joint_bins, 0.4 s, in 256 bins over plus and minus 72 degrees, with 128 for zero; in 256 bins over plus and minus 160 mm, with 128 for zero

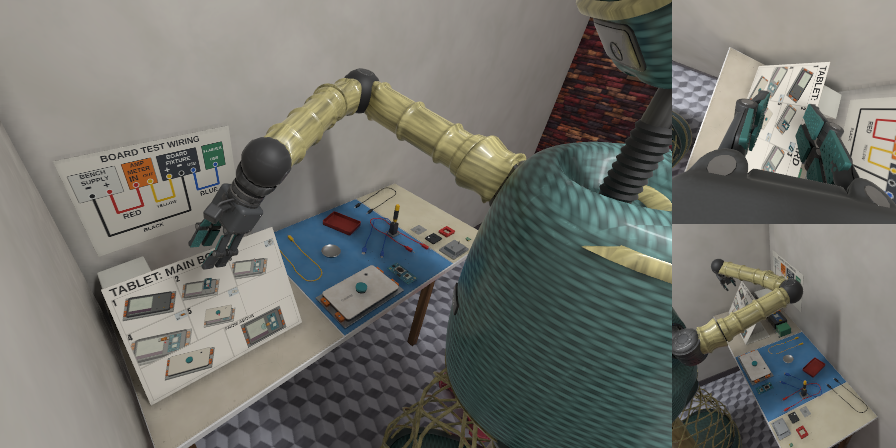R joints 103 36 87 122 71 74 31, 690 22 383, 51 21 -83, 77 -55 33, 47. Torso joints 758. Base. Camera 327 486 853, 18 -79 -59, -97 -25 4

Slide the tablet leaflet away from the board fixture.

122 138 128 116 137 121 116 107 128 128 128 128
